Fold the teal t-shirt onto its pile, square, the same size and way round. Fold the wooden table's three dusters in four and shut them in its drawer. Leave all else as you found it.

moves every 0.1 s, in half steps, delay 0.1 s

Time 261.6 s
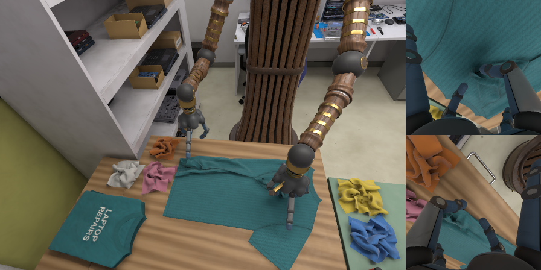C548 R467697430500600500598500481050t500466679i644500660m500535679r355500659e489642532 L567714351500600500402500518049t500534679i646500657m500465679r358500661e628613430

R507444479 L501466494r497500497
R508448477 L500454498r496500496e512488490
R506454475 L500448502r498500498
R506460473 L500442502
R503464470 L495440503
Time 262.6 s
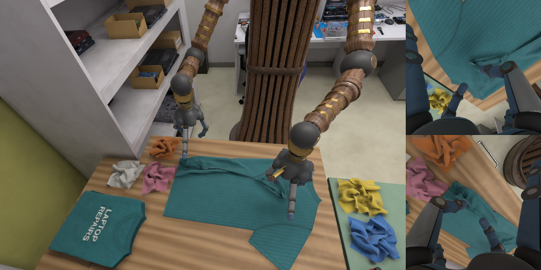C548 R468675412500600500598500481050t500465679i644500660m500535679r355500659e474631515 L562686351500600500402500518049t500534679i646500658m500465679r354500657e634612428

R500482460 L485448506
R500486462 L483454507
R499488467 L485460506
R501492482 L493476505
R501494494 L499492504500500502500
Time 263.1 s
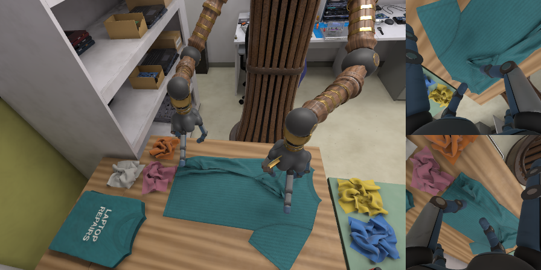C548 R467671401500600500598500481050t500465679i644500660m500535679r355500659e470624504 L557674352500600500402500518049t500534679i646500658m500465679r354500657e633608425

hold
L504498503
Rt500499500
Rt500489503i498500501m500511503r503500502
Rt500469507i487500510m500535507r515500511
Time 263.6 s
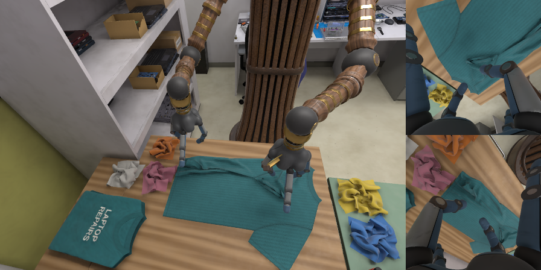C548 R467671401500600500598500481051t500465679i644500660m500535679r355500659e470624503 L557674352499600500402500518049t500534679i646500658m500465679r354500657e633608425

Rt500444504i478500514m500558503r523500515
Rt500441497i474500513m500561496r526500513
R504498503i482500507m500542493r517500506
Rt500479494i490500502r509500502
hold
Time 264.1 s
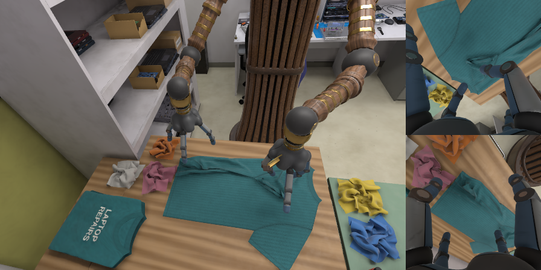C548 R467671401500600500598500481191t500395681i610500679m500606680r390500679e470624503 L557674352499600500402500518049t500534679i646500658m500465679r354500657e633608425

Rt500495499
Rt500499500
R500504502t500514500i494500500m500495500r506500500
R495514503t500514500i489500500m500489500r512500500
R493522505t500511500i488500500m500489500r511500500
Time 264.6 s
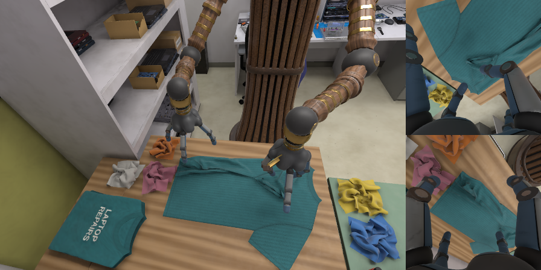C548 R467672401500600500598500481189t500397679i606500679m500606679r394500679e470624504 L557674352499600500402500518049t500534679i646500658m500465679r354500657e633608425

R493528503t500506500i489500500m500489500r511500500
R491530503t500505500i489500500m500489500r511500500
R491532505t500504500i489500500m500489500r511500500
R489536504t500505500i489500500m500489500r511500500
R489536504t500507500i489500500m500489500r511500500e498496498
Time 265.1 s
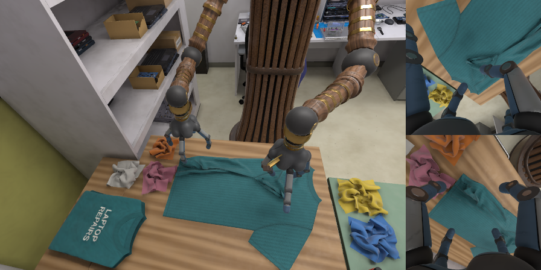C548 R464681402500600500598500481160t500408679i587500679m500587679r412500679e471626505 L557674352499600500402500518049t500534679i646500658m500465679r354500657e633608425

R489536504t500508500i489500500m500489500r511500500
R489536504t500508500i488500500m500489500r511500500
R489538504t500508500i488500500m500489500r511500500
R489536502t500509500i488500500m500489500r511500500
R491534505t500509500i488500500m500488500r512500500
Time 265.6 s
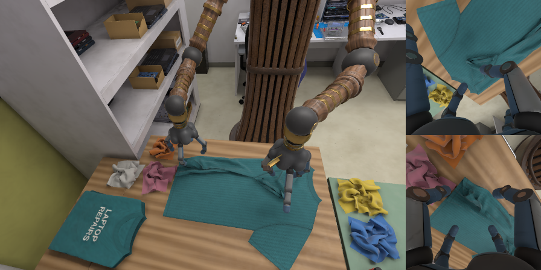C548 R460693402500600500598500481131t500421679i570500679m500571679r429500679e472626506 L557674352499600500402500518049t500534679i646500658m500465679r354500657e633608425

R491530505t500509500i488500500m500488500r512500500
R491526503t500510500i488500500m500488500r512500500
R493524503t500511500i488500500m500487500r513500500
R495516503t500512500i487500500m500487500r513500500
Rt500513500i487500500m500487500r513500500
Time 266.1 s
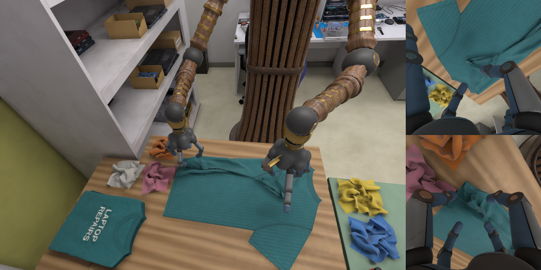C548 R457701403500600500598500481096t500437679i551500679m500552679r447500679e473627507 L557674352499600500402500518049t500534679i646500658m500465679r354500657e633608425

Rt500513500i487500500m500487500r513500500
Rt500513499i493500499m500488499r512500499
R502498502502500500500t500513499i494500499m500493499r507500499
Rt500513500i496500500m500496500r504500500
Rt500501499i497500499m500497499r503500499
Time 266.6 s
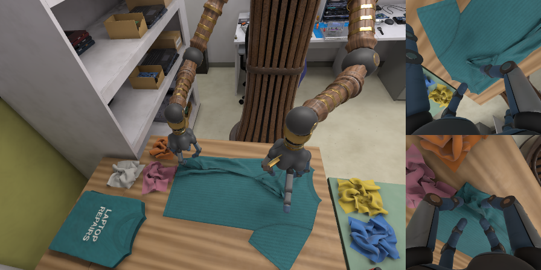C548 R457702403500600501598500481059t500458679i537500679m500536679r464500679e473627506 L557674352499600500402500518049t500534679i646500658m500465679r354500657e633608425

Rt500499499i495500499m500496499r505500499
R504500503t500504500i497500500m500497500r503500500
R504508503t500510501i497500501m500496501r504500501
R502516502t500510501i497500501
R499520504t500500499i496500499m500495499r505500499
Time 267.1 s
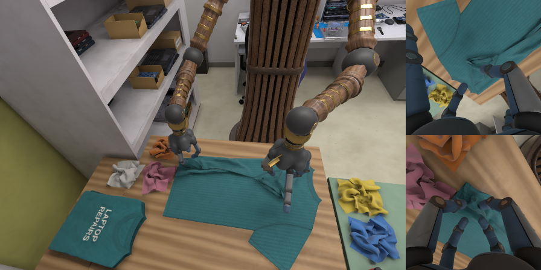C548 R457703403500600501598500481046t500466679i533500679m500531679r468500679e473627506 L557674352499600500402500518049t500534679i646500658m500465679r354500657e633608425

R499522504t500501500i499500500m500499500r501500500
R501526504t500502500i499500500
R501528504498500502500r499500500
R499528504
R499526506
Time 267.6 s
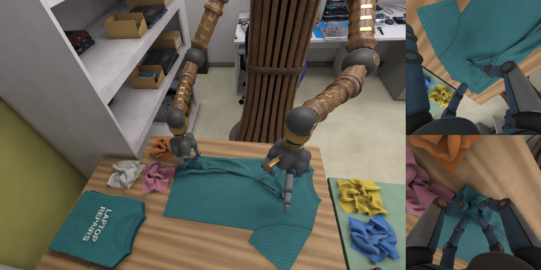C548 R456711403500600500598500481040t500470679i530500679m500529679r470500679e475628506 L557674352499600500402500518049t500534679i646500658m500465679r354500657e633608425

R501524504
R501524504
R499520504
R499514504
R502506502
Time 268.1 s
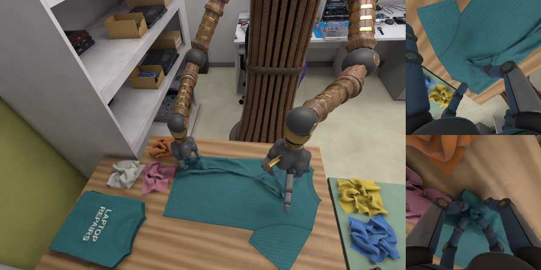C548 R456718404500600500598500481040t500470679i530500679m500529679r470500679e476629506 L557674352499600500402500518049t500534679i646500658m500465679r354500657e633608425

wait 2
R502498502
Rt500501500i499500500m500498500r501500500
Rt500505500i495500500m500495500r505500500
Rm500494500
Rt500505500i495500500m500494500r505500500
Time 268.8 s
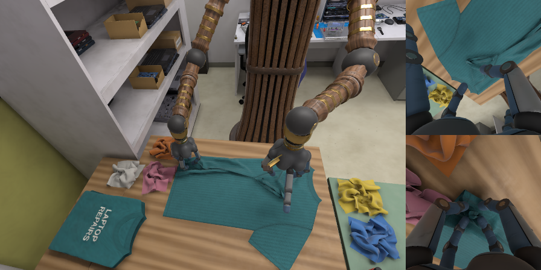C548 R456719404500600500598500481035t500473679i528500679m500527679r472500679e476629505 L557674352499600500402500518049t500534679i646500658m500465679r354500657e633608425

Rt500505500i495500500m500494500r505500500
Rt500505500i495500500m500494499r505500500
Rt500505500i495500500m500494499r505500500
Rt500505500i495500500m500494500r506500500
Rt500505500i494500500m500495500r506500500
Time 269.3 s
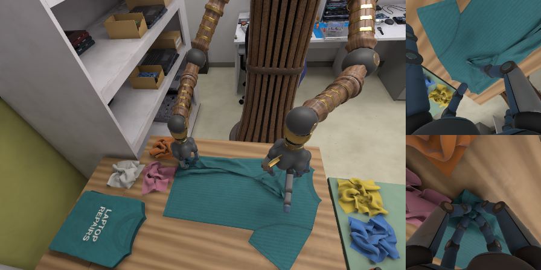C548 R456719404499600500598500481019t500481679i520500679m500519679r479500679e476629505 L557674352499600500402500518049t500534679i646500658m500465679r354500657e633608425

Rt500505500i494500500m500494500r506500500
Rt500505499i494500499m500493499r506500499
Rt500505500i493500499m500493499r507500499
Rt500505500i494500500m500493499r508500499
Rt500506499i494500499m500492499r503500498
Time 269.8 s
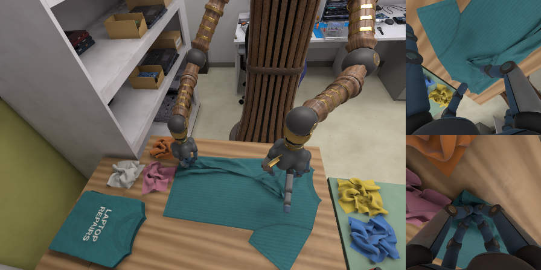C548 R456719404499600500598500481008t500487680i514500680m500513681r484500681e476629505 L557674352499600500402500518049t500534679i646500658m500465679r354500657e633608425

Rt500508499i491500499m500490500
Rt500505497m500492497r508500496
Rt500510494i486500492m500486490r516499493
Rt500515491i479500487m500478486r524499489
Rt500518490i476500484m500475485r526499486
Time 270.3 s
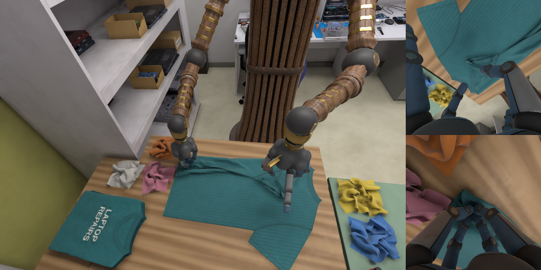C548 R456719404500600500598500481003t500488681i511500681m500510681r485501681e476629505 L557674352499600500402500518049t500534679i646500658m500465679r354500657e633608425

Rm500476486
Ri477500485
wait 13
R503482507
R502466511
R504460515
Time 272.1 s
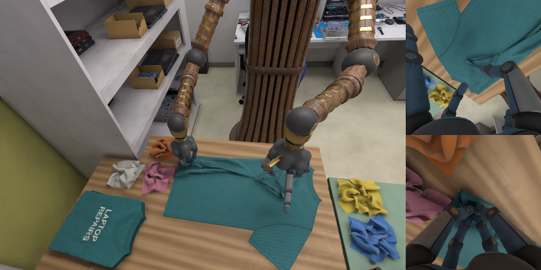C548 R456716405499600500598501481002t500488681i511501681m500510682r486502681e476629506 L557674352499600500402500518049t500534679i646500658m500465679r354500657e633608425

R505460519500500498500e488500512
R504462523
R505466529
R508470536
R510474540
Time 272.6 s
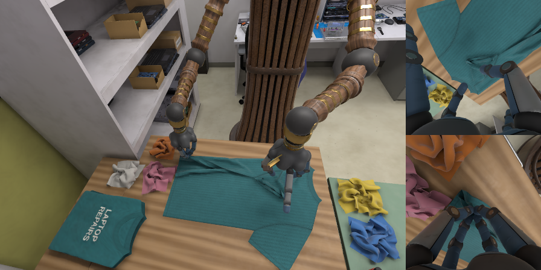C548 R457706411500600499598500481002t500489681i511501681m500510682r486502681e476631513 L557674352499600500402500518049t500534679i646500658m500465679r354500657e633608425

R511478542
R511482544
R509486544
R510492538
R508496524
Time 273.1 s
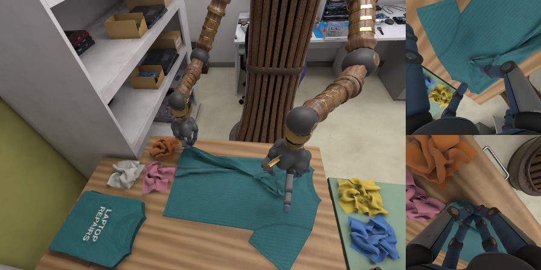C548 R459701422500600499598500481002t500489681i511501681m500510682r486502681e481637524 L557674352499600500402499518049t500534679i646500658m500465679r354500657e633608425

hold
hold
hold
hold
hold
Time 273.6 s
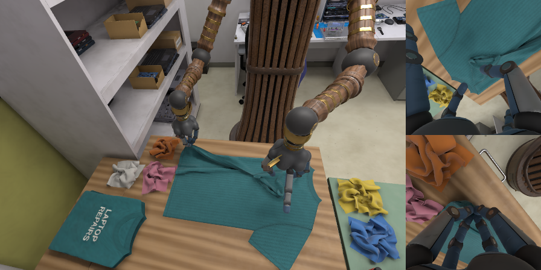C548 R459701424500600500598500481002t500489681i511501681m500510682r486502681e482638526 L557674352499600500402500518049t500534679i646500658m500465679r354500657e633608425

R504498513
R504500523
R507504530
R507504532
R509506534
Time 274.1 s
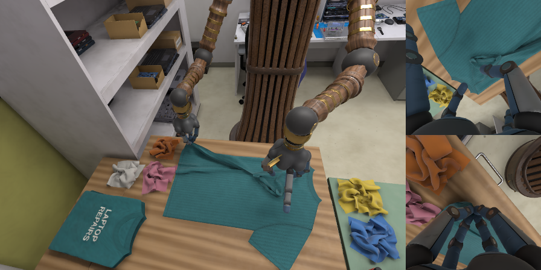C548 R460702429500600500598499481002t500489681i511501681m500510682r486502681e486640529 L557674352499600500402500518049t500534679i646500658m500465679r354500657e633608425

R509506534
R508508536
R508510538502500500500e521508520
R508512538
R506512535
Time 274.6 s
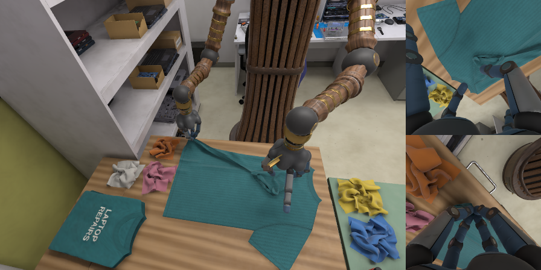C548 R462705438501600500598499481002t500489681i511501681m500510682r486502681e495644536 L557674352499600500402499518049t500534679i646500658m500465679r354500657e633608425

R509512534
R509514534
R509514532
R510514528
R508514526
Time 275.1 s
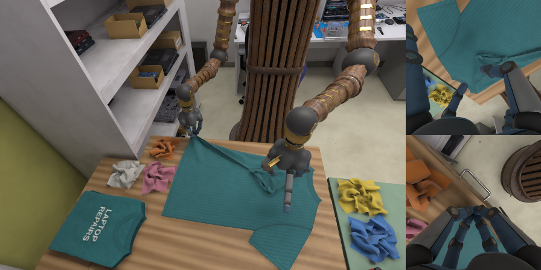C548 R463709446501600500598499481002t500489681i511501681m500510682r486502681e508648540 L557674352499600500402499518049t500534679i646500658m500465679r354500657e633608425

R507512521e548508490
R506506515e530504489
hold
R503498505502498502500
hold
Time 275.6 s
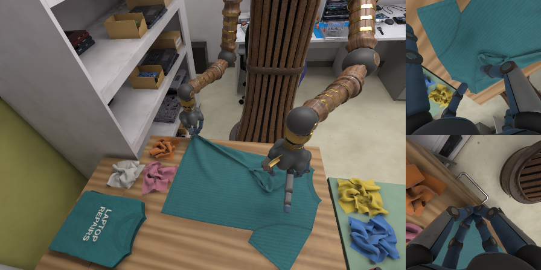C548 R464711449500600500598500481002t500489681i511501681m500510682r486502681e519650538 L558674352499600500402499518049t500534679i646500658m500465679r354500657e633608425

hold
hold
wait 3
Lt500504502i498500502m500496502r502500502
Lt500522506i490500508m500478506r510500508
Lt500544506i477500515m500452506r523500516
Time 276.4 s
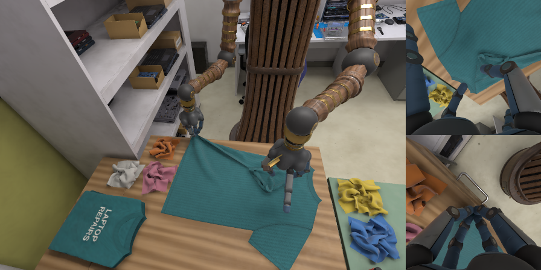C548 R464711449500600501598500482002t500489681i511501681m500510682r486502681e519650538 L557674352499600500402499518055t500537680i645500659m500463680r355500658e633608425

Lt500560500i470500517m500438499r531500518
Lt500549495i474500513m500447494r526500514
Lt500530494i485500507
Lt500515496
hold
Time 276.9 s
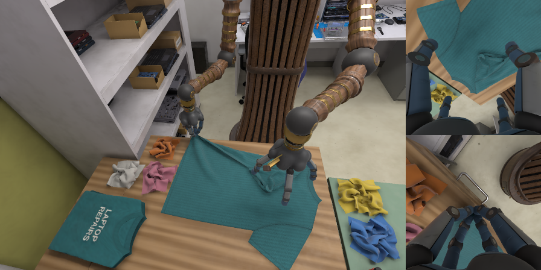C548 R464711449500600501598500482002t500489681i511501681m500510682r486502681e519650538 L557674352499600500402499518195t500607680i611500678m500393680r389500679e633608425

Lr501500500
L502500502t500490500i496500500m500503500r504500500
L501508504t500486500i491500500m500508500r509500500
L499516508i489500500m500511500r511500500
L498520510t500492499i489500499m500510499r510500499
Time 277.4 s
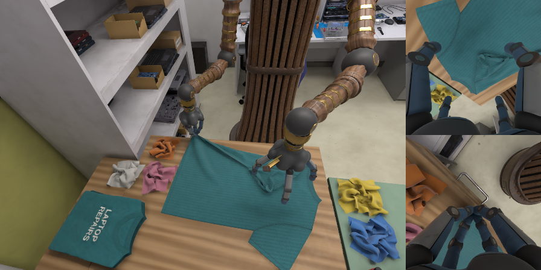C548 R464711449500600501598500482002t500489681i511501681m500510682r486502681e519650538 L557675353499600500402499518183t500600679i603500679m500397680r397500680e633608425

L498522510i489500499m500510499r510500499
L496526510t500495500i489500500m500511500r510500500
L496528510500500500500t500495500i488500500m500512500r512500500
L498528512t500493500i487500500m500512500r512500500
L498530512t500492500i488500500m500512500r511500500
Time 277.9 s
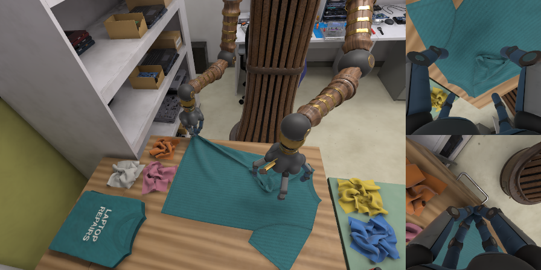C548 R464711449500600501598500482002t500489681i511501681m500510682r486502681e519650538 L556683355500600500402500518156t500591679i585500679m500415679r414500679e631611428

L496530512t500492500i488500500m500512500r512500500e492500501
L496530512500500500500t500492500i488500500m500512500r512500500
L496530512t500491500i488500500m500512500r512500500
L496530514t500491500i488500500m500512500r512500500
L496528512t500491500i488500500m500512500r512500500
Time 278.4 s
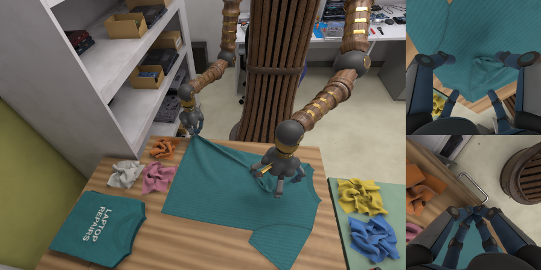C548 R464711449500600501598500482002t500489681i511501681m500510682r486502681e519650538 L554692358500600500402500518125t500577679i566500679m500433679r432500679e630612429

L498526510t500490500i488500500m500512500r512500500
L498524510t500488500i488500500m500512500r512500500
L498524510t500488500i488500500m500512500r512500500
L498520510t500488500i488500500m500512500r512500500
L499516508t500488500i488500500m500512500r513500500
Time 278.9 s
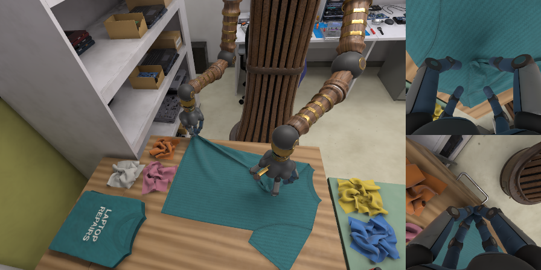C548 R464711449500600501598500482002t500489681i511501681m500510682r486502681e519650538 L553700360500600501402500518089t500560679i548500679m500451679r450500679e628614432

L499508504t500488500i488500500m500512500r513500500
Lt500488500i490500500m500511500r512500500
Lt500488500i495500500m500506500r506500500
L504498503t500488500i496500500m500505500r504500500
Lt500499500i497500499m500503499r503500499
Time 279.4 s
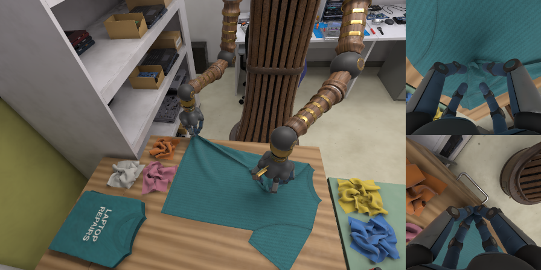C548 R464711449500600501598500482002t500489681i511501681m500510682r486502681e519650538 L552701360500600500402500518055t500540679i534500679m500466679r466500679e627615432

Lt500498498i492500497m500508497r508500497
Lt500497500i499500500m500501500r501500500
L502504502i499500501m500501501r501500501
L504516503
L504528503t500495500
